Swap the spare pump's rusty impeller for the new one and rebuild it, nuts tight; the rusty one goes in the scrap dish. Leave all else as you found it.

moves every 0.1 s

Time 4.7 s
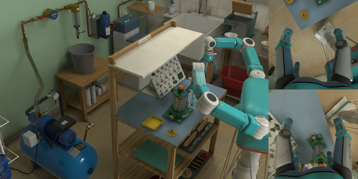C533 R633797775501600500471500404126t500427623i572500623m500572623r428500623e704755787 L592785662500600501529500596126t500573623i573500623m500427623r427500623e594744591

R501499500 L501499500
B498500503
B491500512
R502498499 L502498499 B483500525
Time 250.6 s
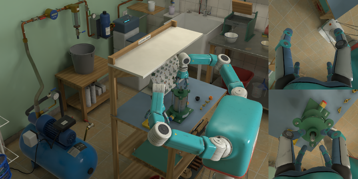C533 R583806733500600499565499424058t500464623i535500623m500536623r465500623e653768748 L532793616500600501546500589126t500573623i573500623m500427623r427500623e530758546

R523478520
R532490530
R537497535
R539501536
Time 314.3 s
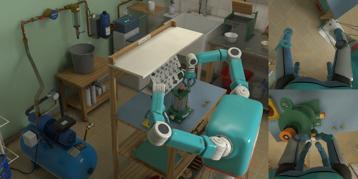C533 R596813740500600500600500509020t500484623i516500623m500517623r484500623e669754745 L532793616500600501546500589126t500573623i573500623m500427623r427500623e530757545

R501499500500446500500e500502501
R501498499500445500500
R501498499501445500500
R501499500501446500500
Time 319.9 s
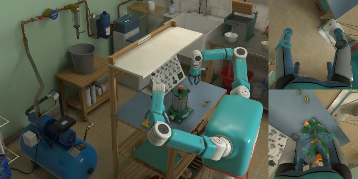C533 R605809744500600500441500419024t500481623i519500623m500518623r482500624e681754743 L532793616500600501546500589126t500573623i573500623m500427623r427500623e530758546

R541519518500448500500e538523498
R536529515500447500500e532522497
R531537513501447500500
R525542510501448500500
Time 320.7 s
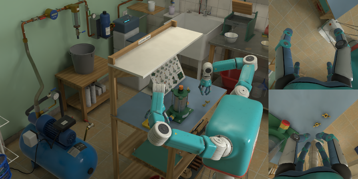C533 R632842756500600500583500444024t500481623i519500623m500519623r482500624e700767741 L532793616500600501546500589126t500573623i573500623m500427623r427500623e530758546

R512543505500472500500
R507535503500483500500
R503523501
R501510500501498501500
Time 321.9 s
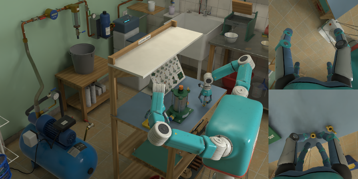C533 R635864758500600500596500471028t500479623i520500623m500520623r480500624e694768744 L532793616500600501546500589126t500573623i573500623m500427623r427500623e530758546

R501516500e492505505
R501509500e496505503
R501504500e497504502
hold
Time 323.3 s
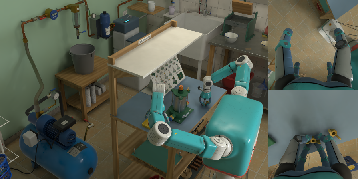C533 R635869758500600499596500472014t500486624i514500625m500514624r487500625e691770746 L532793616500600501546500589126t500573623i573500623m500427623r427500623e530757545

Rt500507496i489500494m500490494r512500493
Rt500511494i483500490m500485491r518500490
Rt500512493i481500488m500483490r519500489
Ri482500489m500484491
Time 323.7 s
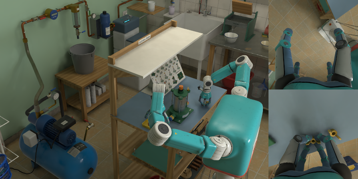C533 R635869758500600499596500472011t500488623i512500623m500512623r488500624e691770746 L532793616500600501546500589126t500573623i573500623m500427623r427500623e530757545

R500494499i483500490
R500488499500499500500t500509495i486500492m500487493r516500491
R500476499500498500500t500507497i488500494m500489495r514500493
R500464499500495500500
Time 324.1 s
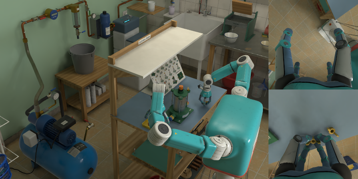C533 R635866758500600499596500473011t500488623i512500623m500512623r488500624e694769745 L532793616500600501546500589126t500573623i573500623m500427623r427500623e530757545

R496455497500485500500t500508496
R491450495500473500500m500489494
R487449494500462500500t500509495i486500492m500487493r515500492
R485449492500455500500t500510495i484500491m500486492r517500491
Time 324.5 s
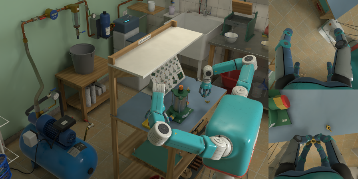C533 R631843756500600500600500510012t500487623i513500623m500512623r488500624e699767742 L532793616500600501546500589126t500573623i573500623m500427623r427500623e530757546

R483450492500452500500t500511494i482500490m500484491r519500489
R483450492500451500500i483500490
R482450491500450500500
R481452489500450500500
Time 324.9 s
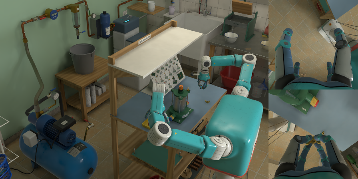C533 R624822753500600500567500574011t500488623i512500623m500512623r488500624e696764742 L532793616500600501546500589126t500573623i573500623m500427623r427500623e530757546

R477457486500448500500
R473465481500446500500e474486505
R467475476500446500500e469483504
R463482472501447501500
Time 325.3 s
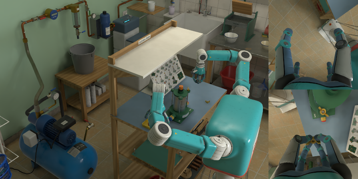C533 R612807744500600500494500600011t500488623i512500623m500512623r488500624e685758744 L532793616500600500546500589126t500573623i573500623m500427623r427500623e530758545

R461491469501449500500
R460497467500450500500
R460499466500451500500
R461499467500452500500e456491497
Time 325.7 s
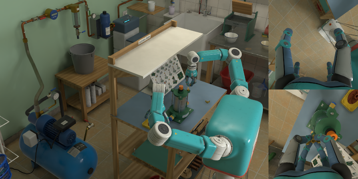C533 R595805730500600500427500568011t500488623i512500623m500512623r488500624e666754745 L532793616500600501546500589126t500573623i573500623m500427623r427500623e530758546

R463499469500455501500
R467501472500460501500
R478512481500472500500
R489522491500485500500
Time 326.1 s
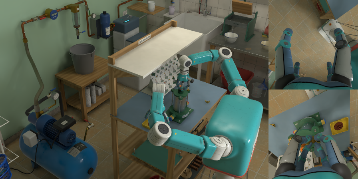C533 R581807718501600500402501517011t500488623i512500623m500512623r488500624e650753742 L532793616500600501546500589126t500573623i573500623m500427623r427500623e530758546

R497523496
R500518498500499501500
R501510499
R501503500
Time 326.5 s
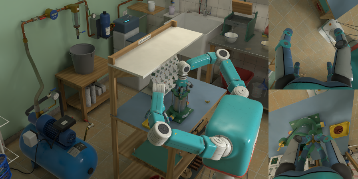C533 R580816717500600499401500512011t500488623i512500623m500512623r488500624e648756743 L532793616500600501546500589126t500573623i573500623m500427623r427500623e530758546

hold
hold
hold
R501500500
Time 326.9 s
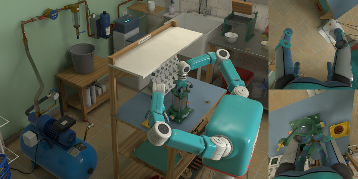C533 R580816717500600499401500512011t500488623i512500623m500512623r488500624e649757743 L532793616500600501546500589126t500573623i573500623m500427623r427500623e530758546

R501501501
R501502501
R501503500
R501504500
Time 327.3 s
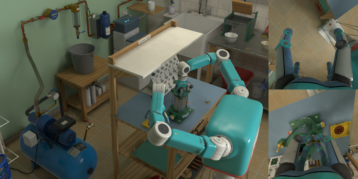C533 R580818718500600499401500512011t500488623i512500623m500512623r488500624e649757744 L532793616500600501546500589126t500573623i573500623m500427623r427500623e530758546

R501503500
R501502500
R501503500
Rt500509495i485499492m499487493r516499491
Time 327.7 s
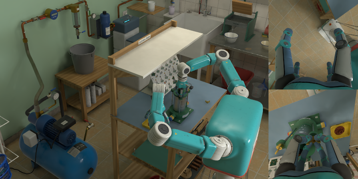C533 R580819717500600499401500512011t500488623i513500623m500512623r488500623e648758744 L532793616500600501546500589126t500573623i573500623m500427623r427500623e530758546

R501499500t500511494i483499490m499485491r517499490
Ri483499490m499485491r518499490
Ri483499490m499485491r518499490
Ri483499490m499485491r518499490
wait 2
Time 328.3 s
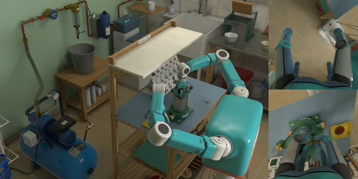C533 R580819717500600499401500512011t500488623i513500623m500512622r488500623e648758744 L532793616500600501546500589126t500573623i573500623m500427623r427500623e530758546

R501499501500523500500t500510495i484499492m499486493r516499491
R501499501500546500500t500504498i493500497m500494497r507500497
R501498501500555500500t500499500i501500500m500501500r499500500e500494497
R501498500500556500500t500498500i501500500m500502500r498500500
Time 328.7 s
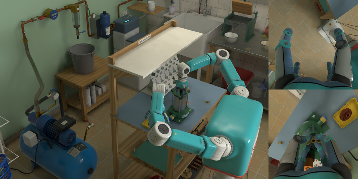C533 R581819717500600500427500569014t500486623i514500624m500513623r487500624e648757743 L532793616500600501546500589126t500573623i573500623m500427623r427500623e530758546

R500499500500556501500t500497500i502500500m500503500r497500500
R500499500500556501500e501492497
R501498500499556500500m500501500
R500498500499556500500i502500500
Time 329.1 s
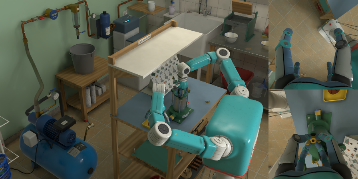C533 R581819717500600500502500600018t500484623i516500624m500515623r485500624e649754742 L532793616500600501546500589126t500573623i573500623m500427623r427500623e530757546

R500498501500556500500t500501500i501500499
R501498500500556500500e500491496
R501498500500556501500r500500499
R501497500500555501500
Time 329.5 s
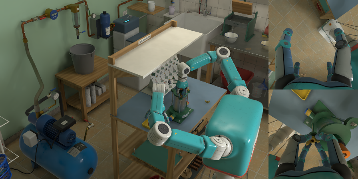C533 R580819718500600500576500566017t500485623i517500623m500515623r484500624e649751741 L532793616500600501546500589126t500573623i573500623m500427623r427500623e530757545

R501498499500555500500r501500499e499493495
R500498499500555500500
R500498499500555500500
R501498499499556500500e499491495
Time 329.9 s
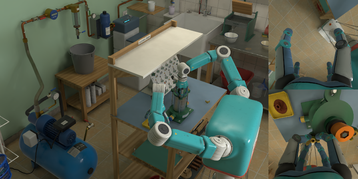C533 R580819717500600500599500489017t500485623i516500623m500515623r484500623e648748739 L532793616500600501546500589126t500573623i573500623m500427623r427500623e530758546

R500498499499556501500i499500500r502500500
R501498500500556500500
R501498500500555500500r503500499
R500498500500556500500e499490493
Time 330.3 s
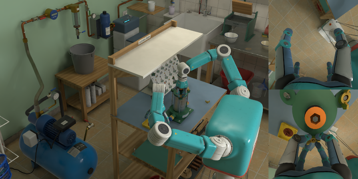C533 R581819717500600500559500419017t500485623i517500623m500515623r484500624e648745737 L532793616500600501546500589126t500573623i573500623m500427623r427500623e530758546

R500498500499555500500
R500498500500555500500i499500500
R501498500500555500500r503500499e498489492
R501498500500555500500e500493495
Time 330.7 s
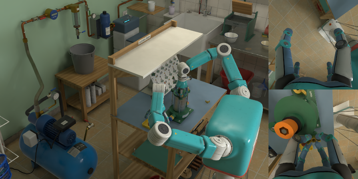C533 R580818718500600500480500402016t500486623i517500624m500515623r485500623e647740734 L532793616500600501546500589126t500573623i573500623m500427623r427500623e530758546

R501498500499556500500i498500499
R501497500499551500500t500499500
R501488499500524500500r502500499
R501480499500493500500
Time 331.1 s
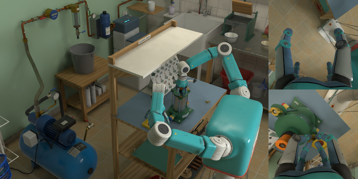C533 R580815718500600500435500424017t500485623i516500623m500515623r485500623e648738732 L532793616500600501546500589126t500573623i573500623m500427623r427500623e530758546

R501484499500468500500i498500499
R502494500500453500500i499500500r498500500
R501499500501446500500i501500500m500501500
R501499500501445500500t500499500
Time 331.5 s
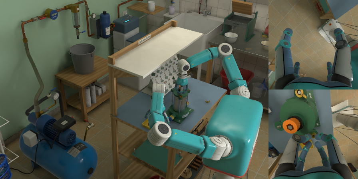C533 R580813718501600500498500400018t500484623i516500623m500515623r485500623e649741734 L532793616500600501546500589126t500573623i573500623m500427623r427500623e530758546

R501499499500445500500
R501499499500445500500r499500500
R501499500501445501500e501506505
R501498500501445500500
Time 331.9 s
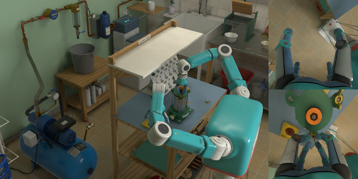C533 R580813718500600501572500431019t500484623i516500623m500516623r484500623e649745737 L532793616500600501546500589126t500573623i573500623m500427623r427500623e530757546

R501498500500445500500
R501499500500445500500
R501499500500445500500e501506503
R501499499500445500500
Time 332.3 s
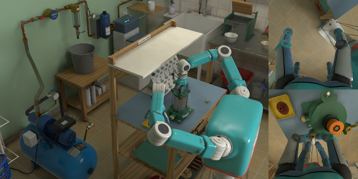C533 R581813718500600500600500506019t500483623i516500623m500516623r484500623e649748739 L532793616500600500546500589126t500573623i573500623m500427623r427500623e530758545

R500498499501445500500
R501499500501445501500
R501499500500445500500e501505503
R501498500500445500500
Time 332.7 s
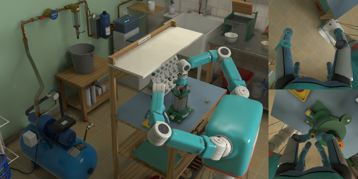C533 R581813718500600500564500577019t500483623i516500623m500516623r484500623e650751741 L532793616500600501546500589126t500573623i573500623m500427623r427500623e530758546

R501498499500445500500
R501499499500445500500
R501499500501444500500e499505502
R501499500501445500500
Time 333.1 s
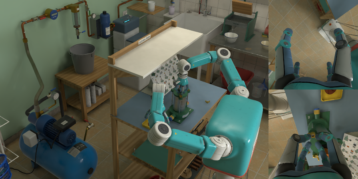C533 R580813718500600500486500599019t500483623i516500623m500516623r484500623e649754742 L532793616500600501546500589126t500573623i573500623m500427623r427500623e530758546

R501499499500446500500
R501499500500446500500e498505502
R500498500500445500500
R500500499500449500500
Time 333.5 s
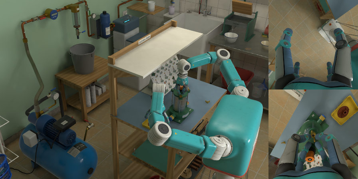C533 R580813718500600499419500558019t500483623i516500623m500516623r484500623e649756743 L532793616500600501546500589126t500573623i573500623m500427623r427500623e530757546

R501509499501468500500
R501516500501488500500
R501512500
hold
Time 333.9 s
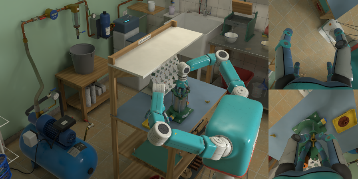C533 R580818718500600500409500541019t500483623i516500623m500516623r484500623e648759744 L532793616500600501546500589126t500573623i573500623m500427623r427500623e530758546

hold
R501499499
R501499499500504500500
R501499499500523500500e501495498
R501498499499544500500
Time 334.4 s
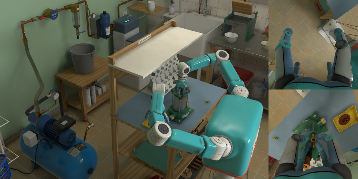C533 R581818718500600500416500554019t500483623i516500623m500516623r484500623e648759744 L532793616500600500546500589126t500573623i573500623m500427623r427500623e530758546

R500498499499553501500
R501499500500555500500
R501498500500556500500e500492497
R501498499500556500500
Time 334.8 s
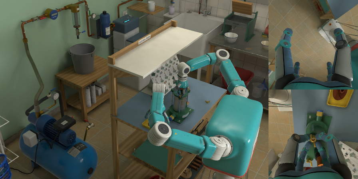C533 R580818718500600500482500598020t500483623i516500623m500517623r484500623e649756743 L532793616500600501546500589126t500573623i573500623m500427623r427500623e530758546

R501499499500556500500t500501500
R501499499500556500500e500493497
R501499500500556501500m500499500
R501498499500556501500
